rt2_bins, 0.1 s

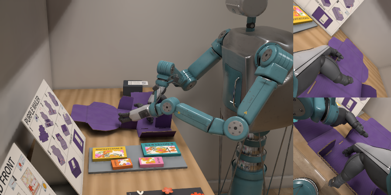R 456 -25 39, -36 16 -92, 92 19 -33, 96, tips 16 -9 122, 21 106 124, 3 105 125. L 616 -1 80, 33 -92 -20, -83 -39 40, 72, tips 15 -4 124, 21 -90 125, 5 -93 125. Base. Camera 763 1418 627, -15 -93 -32, -99 15 2

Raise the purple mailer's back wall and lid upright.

0 128 128 128 128 128 128 0 128 128 128 128 128 128 128 128 128 120 128 131 130 118 122 68 128 128 128 128 128 128 128 128 128 128 128 128
